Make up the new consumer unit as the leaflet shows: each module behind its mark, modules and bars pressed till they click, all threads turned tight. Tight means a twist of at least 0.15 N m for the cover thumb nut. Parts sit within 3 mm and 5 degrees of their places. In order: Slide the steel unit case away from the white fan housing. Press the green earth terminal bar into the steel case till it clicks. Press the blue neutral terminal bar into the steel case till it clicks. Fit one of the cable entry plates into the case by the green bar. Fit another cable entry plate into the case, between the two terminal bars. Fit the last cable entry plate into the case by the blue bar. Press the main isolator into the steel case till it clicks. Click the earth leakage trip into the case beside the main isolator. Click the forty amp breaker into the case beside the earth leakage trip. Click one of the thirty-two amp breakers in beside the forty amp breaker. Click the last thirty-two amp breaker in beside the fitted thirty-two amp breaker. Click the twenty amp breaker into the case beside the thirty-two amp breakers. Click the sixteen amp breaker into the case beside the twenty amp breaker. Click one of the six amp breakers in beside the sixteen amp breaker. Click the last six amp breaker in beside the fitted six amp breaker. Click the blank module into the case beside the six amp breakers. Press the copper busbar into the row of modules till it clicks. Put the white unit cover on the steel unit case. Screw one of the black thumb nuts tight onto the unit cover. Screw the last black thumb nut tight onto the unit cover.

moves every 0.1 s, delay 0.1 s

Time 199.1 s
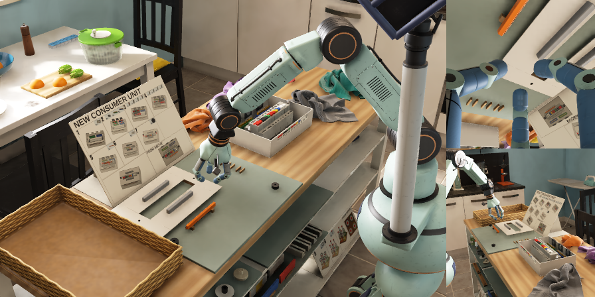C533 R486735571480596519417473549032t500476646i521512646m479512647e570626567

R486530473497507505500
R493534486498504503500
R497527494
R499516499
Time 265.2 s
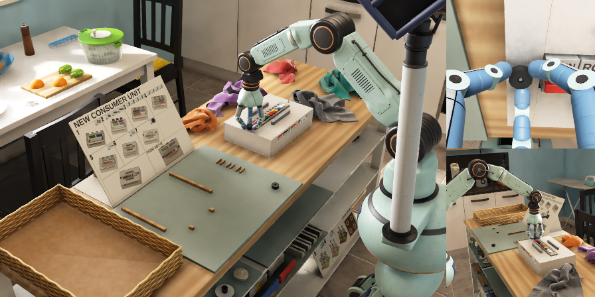C533 R524743669500600500588500548025t500480646i518508646m483512646e578638617

R500493500500487500500i503502500
R501489498t500498500i502502500m498500500
R505488485i502502500m498499500
R509489468500501500500t500495500i503503500m496501500
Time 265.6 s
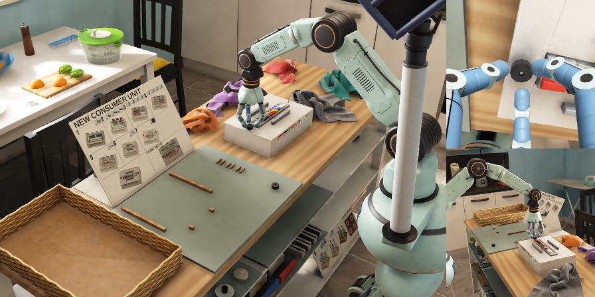C533 R525739666500600500582500557030t500477646i520510646m480513646e580634614

R512493452500502500500i503503500
R515500442500502500500
R517502439500502499500
R517502439500502499500m499500500
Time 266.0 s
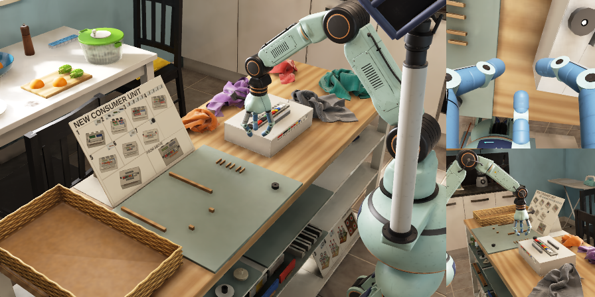C533 R530738646499600500583500555037t500473646i523513646m477514646e584625605

R517503439499502500500
R517504439499502500500
R516506441499503499500
R515511444
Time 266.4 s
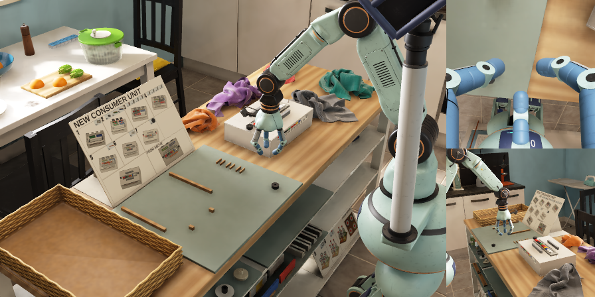C533 R538740616500600501585500552038t500473646i523513646m477514646e591614589

R512521457499501500500
R508527472500501500500
R503524486
R500516496
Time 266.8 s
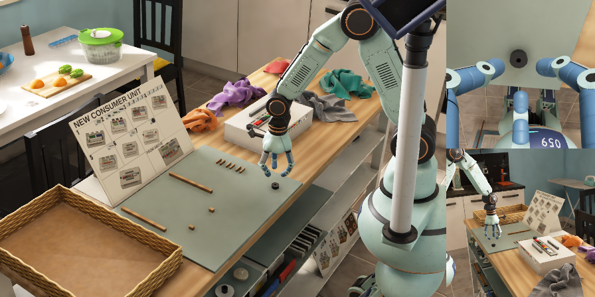C533 R541749602500600501586499551038t500473646i523513646m477514646e589615586

R500508500
hold
hold
hold
R500503500
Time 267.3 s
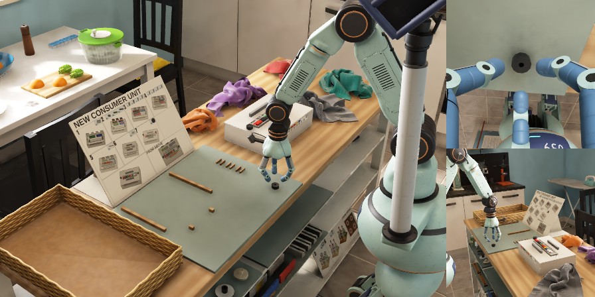C533 R541752602500600501586499551038t500473646i523513646m477514646e586617587

R501507500
R501514499
R501519499t500504500i496498500m504498500
R500517500
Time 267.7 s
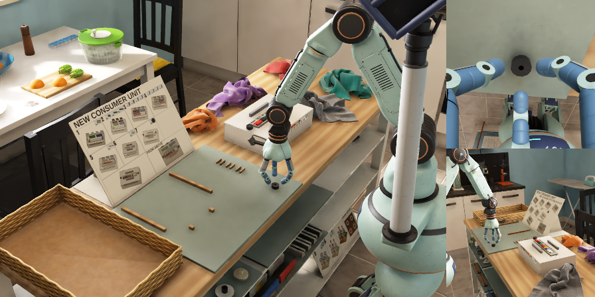C533 R542757602500600501586499551038t500473646i523513646m477514646e582620588

R500511500t500504500i496498500m504498500
R500505500t500504500i496498500m504498500
Rt500504500i496498500m504498500
Rt500504500i496498500m504497500
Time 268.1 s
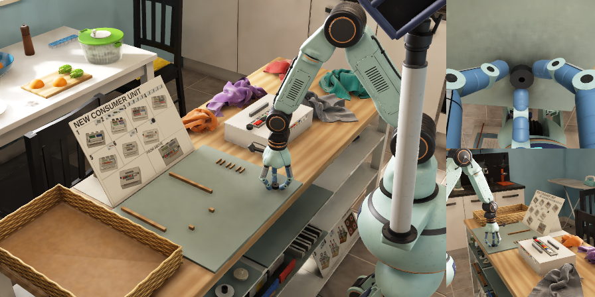C533 R542761602500600501586499551026t500479646i518511646m482511646e580621589

Rt500504500i496498500m504497500
Rt500501500i499499500m501499500
Rt500503498i495497497m505497497
Rt500506497i491495495m509495495
R500496500t500508496i489494494m511494494
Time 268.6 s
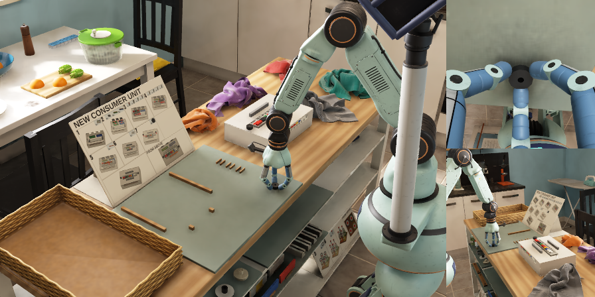C533 R542761602500600501586500551021t500481646i516509646m484509646e580621589

R500488500
R500477501
R501467503499499500500m510494495
R502460510499496500500
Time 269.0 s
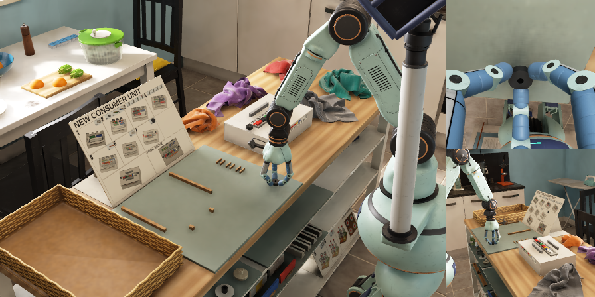C533 R542756602500600501586500551020t500482646i515508646m484509646e584618587

R503458519500492500500
R505464532500487499500
R508473543500483499500
R510485553500479500500
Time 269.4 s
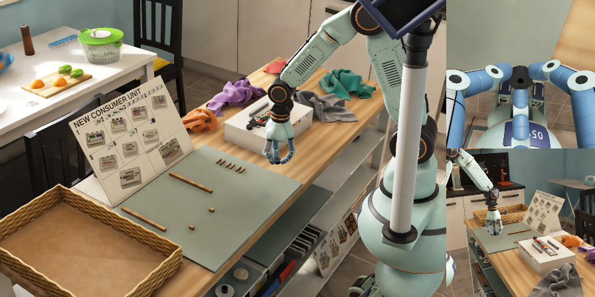C533 R544737613500600500577500564020t500482646i515508646m484509646e598611587

R511494558500476500500
R511499560501476499500
R511501561501475499500
R511501561501475500500
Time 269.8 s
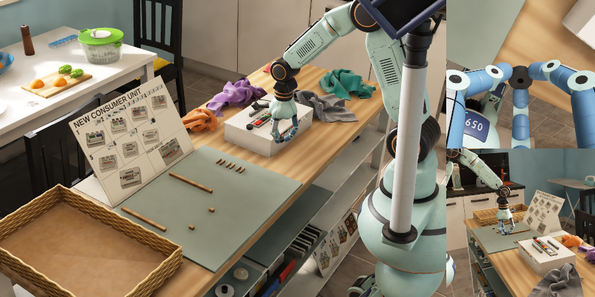C533 R549734638500600499550500587020t500482646i515508646m484509646e597614597

R511501561501475500500
R511501560501475500500
R511501560501475500500
R511501560501475500500i490497496
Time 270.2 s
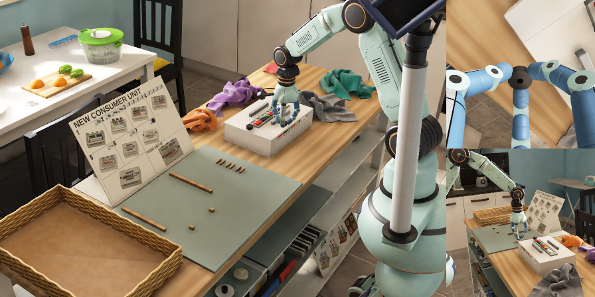C533 R554734665500600499514501599019t500482646i515508646m484509646e596621611

R511501561501475500500
R511501561501476500500
R511501559501476500500
R511501559501476500500
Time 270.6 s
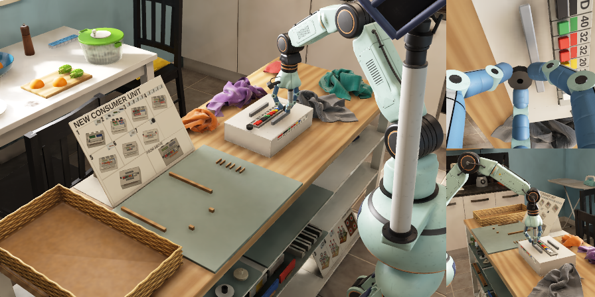C533 R559734688500600499481501598020t500482646i515508646m484509646e596629623

R511502557501476500500
R510505551501479500500
R508507543501483500500
R504509528502489500500
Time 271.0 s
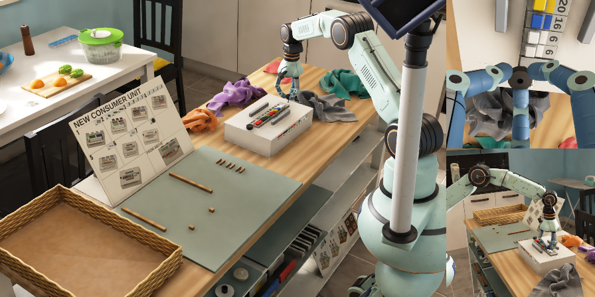C533 R565735715500600499445501584020t500482646i515508646m484509646e597650641

R502509512501495500500i490498496m511493494
R500505503501498500500
R500502500
hold
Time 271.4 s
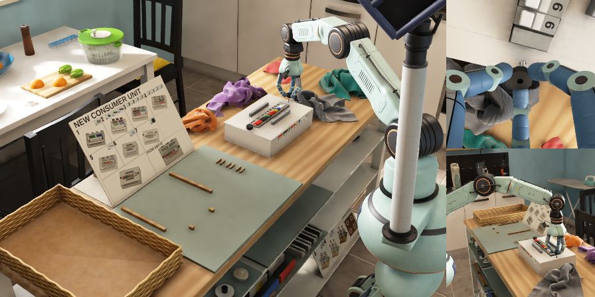C533 R566738721500600500439500579020t500482646i515509646m484509646e597653643

R500500500
hold
R499501500
R499501500500500501500
R499502500501500501500
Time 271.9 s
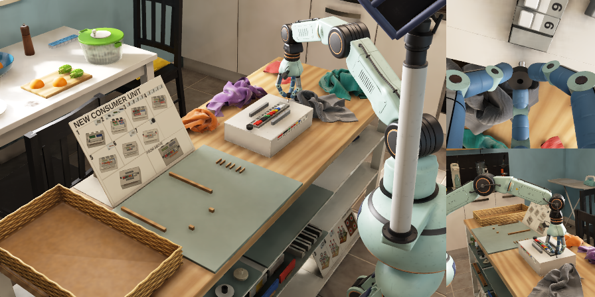C533 R565738721499600500439499579020t500482646i515509646m484509646e597653643

R499503500
R498504499
R499506499
R500506500
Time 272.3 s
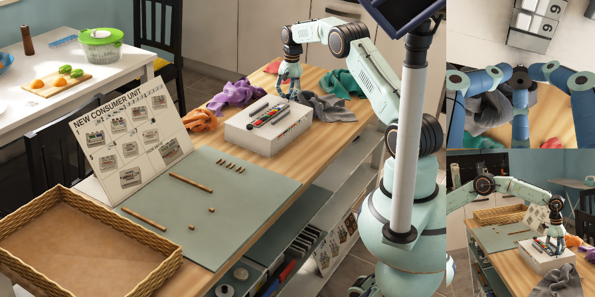C533 R565740721499600501439498579020t500482645i515509646m484509646e597653643

R500505500
R500504500
R500504500
R500503500
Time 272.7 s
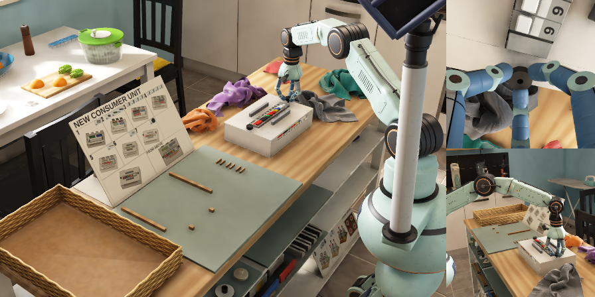C533 R565742721499600501439499579020t500482645i515509646m484509646e597654643

R500502500
hold
hold
R500501500500512501500
R500501500500533501500
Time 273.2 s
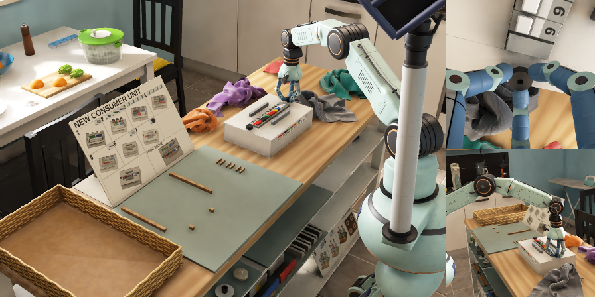C533 R565743721499600501445498584020t500482645i515509646m484509646e597654643

R500501500499547500500
R500501500499551500500
R500501500499551501500
R500502499500551501500
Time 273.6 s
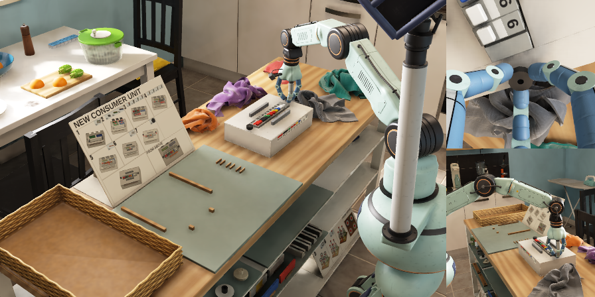C533 R565743721499600501517499599020t500483645i515509646m484510646e597654643

R500502499500552501500
R500501499499552501500
R500501499499552501500
R500502499499552501500
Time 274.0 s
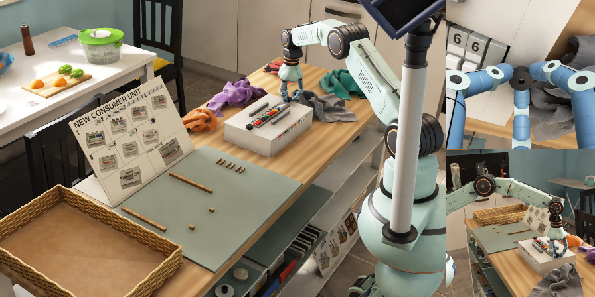C533 R565743721499600502583500556020t500483645i516509646m485510646e597654643

R500501499499551501500
R500501499499551500500
R500501499499552500500
R500501499499552501500t500505498m511491494
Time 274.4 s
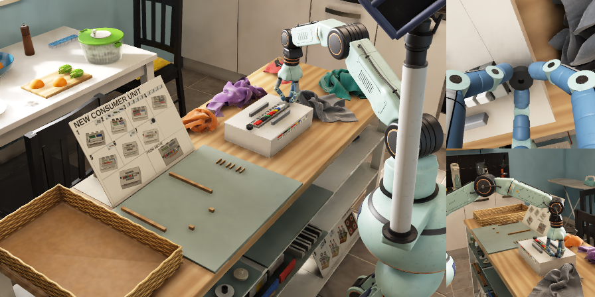C533 R565743721499600502600501491020t500483645i516509646m485510646e597654643

R499501498499553501500
R499501498499552501500
R499502499499540501500
R499501499500519500500
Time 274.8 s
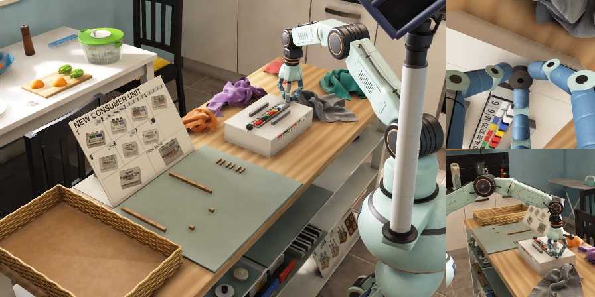C533 R565743721498600501561502420020t500482646i516508646m485509645e597654643

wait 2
Rt500505498i492499497m508494496
R499500499t500502499i497500499m503498499
Rt500499500i501501500m499500500
R499498499t500498500i502501500m498501500
R499493500499499499500i501501500
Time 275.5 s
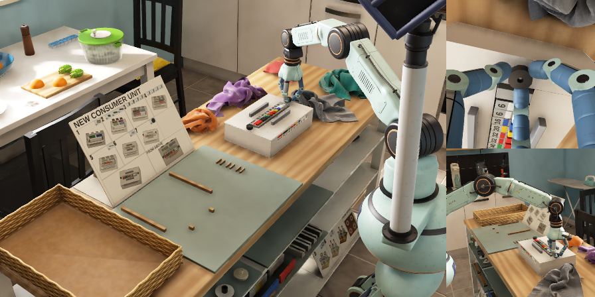C533 R565743721499600502557502418023t500480646i518508646m484510646e597654643

R500490501498495499500
R500493501498475499500
R500498501499453500500t500503501i496499501m502498501
R500500500500443500500
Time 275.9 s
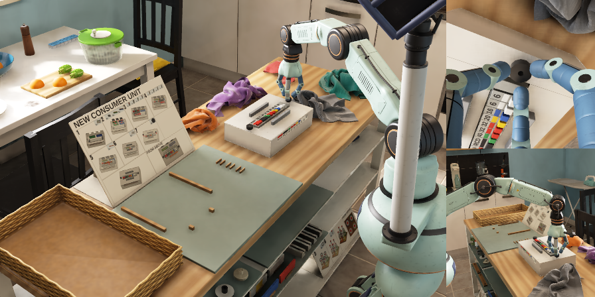C533 R565740721500600499584499445023t500480646i518509646m483510646e596655644

R500500500500442501500t500504500i496499500m503498500
R500500500500442501500t500503499i495498498m504498499
R501500500500442500500t500501500i499500500m500499500
R500500500500442500500t500503499i495498498m504498498
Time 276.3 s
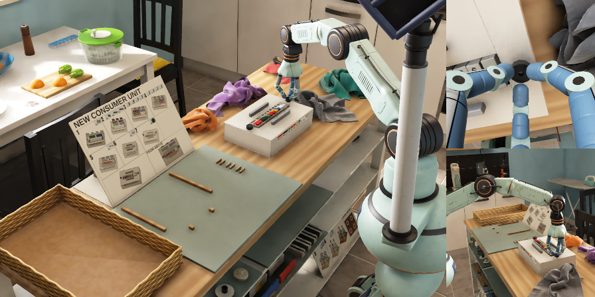C533 R565740721500600499595500531015t500484646i513507646m487508646e596655644

R499500500500442501500t500500501i501501501m500500501
R500500500500442501500
R501500500500441500500i502501501
R500500500500441500500
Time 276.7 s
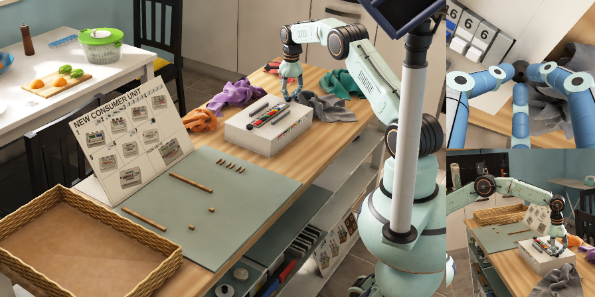C533 R565740721500600500535500594015t500484647i513508647m487508647e597654644

R500500500500442500500
R500500500500442500500
R500500500500441500500
R500500500500442500500
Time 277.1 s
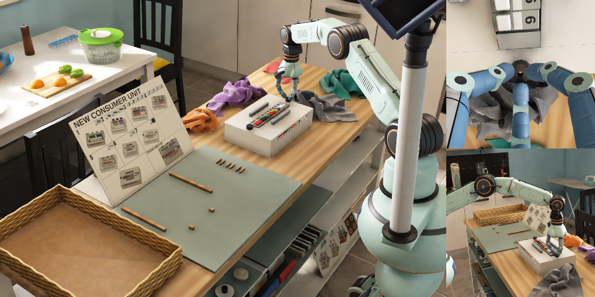C533 R565740721500600500449500586016t500484647i513508647m486508647e596654643

R500500500499442500500
R500500500499442500500
R500501500500442501500
R500500500500441501500
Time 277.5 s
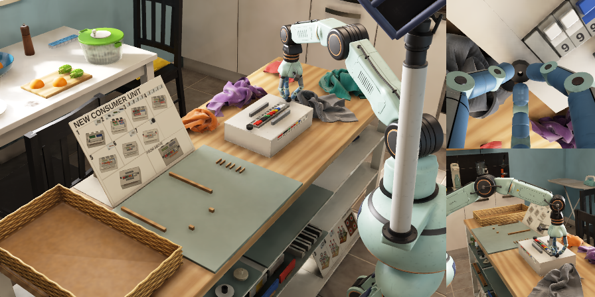C533 R565740721500600499401500514016t500484647i513508647m487508647e597655644

R500500500500442500500
R500500500500441500500
R500500500500441500500
R500500500500441500500
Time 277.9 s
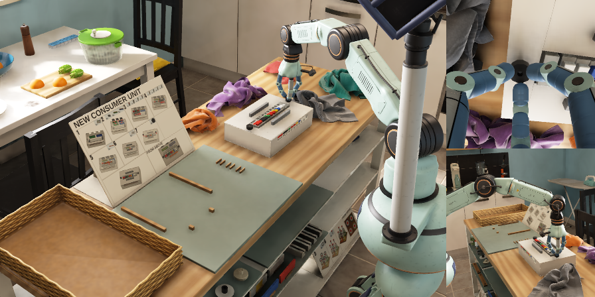C533 R565740721500600499420500440016t500484647i513508647m487508647e597655644

R500500500500442501500
R500500500500442501500
R500501500501446500500
R499504500501466500500
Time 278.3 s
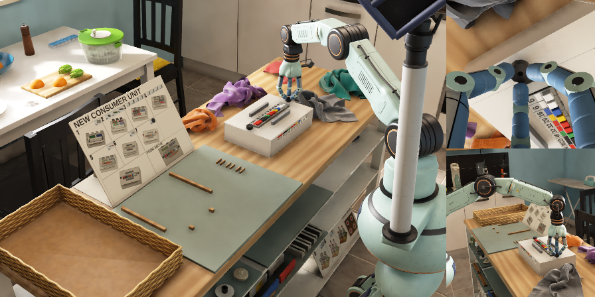C533 R565740721500600500506500400016t500484647i513508647m487508647e596655644

R500507500500493500500
R500506500500523500500
R500505500500547500500t500500499
R500505500499558500500m499500500
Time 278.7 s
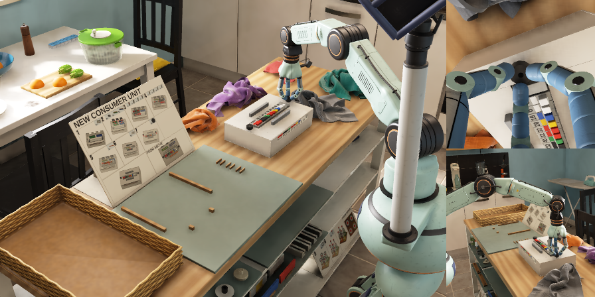C533 R565740721500600500480500402015t500484647i514507646m487508647e596655644

R500505500499560500500
R500505500500560500500t500501500i501502501
R500505500500559499500m499500500
R500505500499560500500
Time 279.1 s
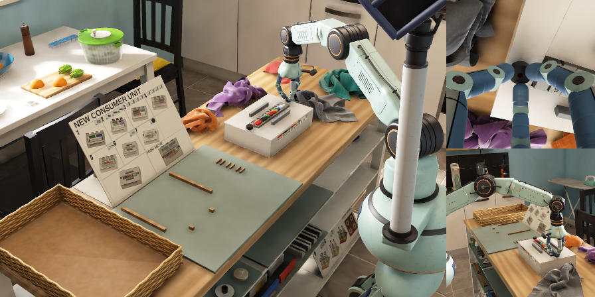C533 R565741721500600500417500444015t500484646i513507646m486508646e596655644

R500505500499561500500
R500505500500560499500t500501500
R500505500500559499500i501502502
R500505500500560500500i502503502
